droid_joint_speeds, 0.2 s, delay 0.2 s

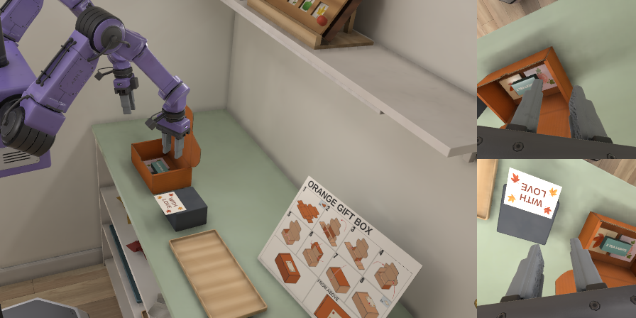R joints 144 -5 14 102 8 -47 3, 501 -131 1030, 2 4 -100, -45 89 2, 35. L joints 144 8 1 108 17 -37 -40, 499 233 1007, 8 -18 -98, 63 77 -9, 35. Torso joints 835. Base. Camera -108 -1369 1874, 49 70 -53, 85 -52 9

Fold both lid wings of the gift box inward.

[-0.23, 0.13, 0.14, -0.38, -0.17, -0.22, -0.49, 0.63, -0.17, 0.37, 0.17, -0.26, -0.19, -0.19, -0.54, 0.63, 0.000, 0.000, 0.000, 0.00]
